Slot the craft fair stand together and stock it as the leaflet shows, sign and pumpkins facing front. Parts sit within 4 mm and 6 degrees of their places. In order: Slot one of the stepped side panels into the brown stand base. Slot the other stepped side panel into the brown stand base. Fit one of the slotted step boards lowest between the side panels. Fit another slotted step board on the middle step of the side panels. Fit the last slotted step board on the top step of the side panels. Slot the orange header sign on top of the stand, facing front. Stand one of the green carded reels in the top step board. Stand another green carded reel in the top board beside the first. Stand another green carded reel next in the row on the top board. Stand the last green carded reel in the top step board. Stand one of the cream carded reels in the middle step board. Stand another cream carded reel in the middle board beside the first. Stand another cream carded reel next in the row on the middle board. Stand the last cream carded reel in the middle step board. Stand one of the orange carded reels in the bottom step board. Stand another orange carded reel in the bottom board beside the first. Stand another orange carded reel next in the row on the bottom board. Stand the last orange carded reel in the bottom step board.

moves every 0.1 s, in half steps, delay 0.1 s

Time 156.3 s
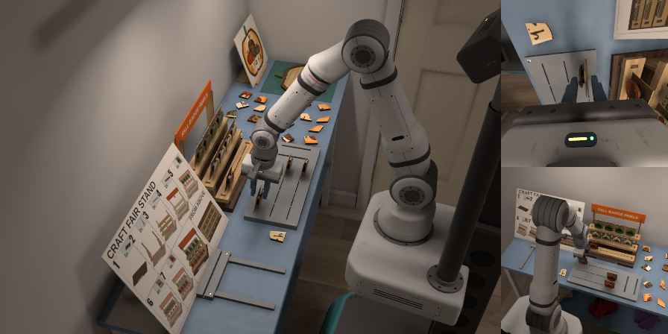C541 R504793555492600504404492528026e563662537

R501500499500500500474
R500500500
hold
hold
hold
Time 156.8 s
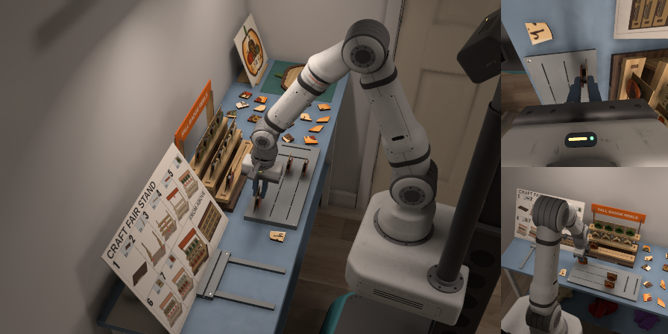C541 R504793555493600504404492528012e562662537

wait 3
R500492500
R500486500
R501480499
R500480500
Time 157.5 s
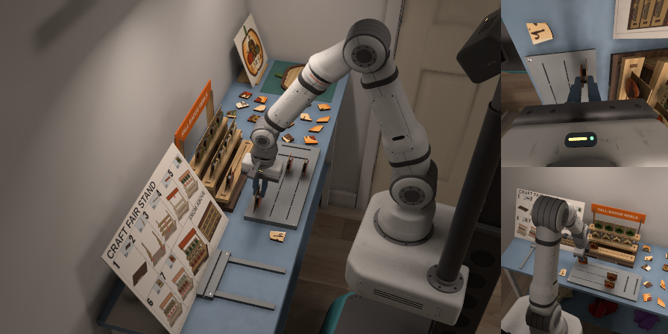C541 R504792555493600504404492528012e564661536

R500472506
R499466517
R493464544
R482466573
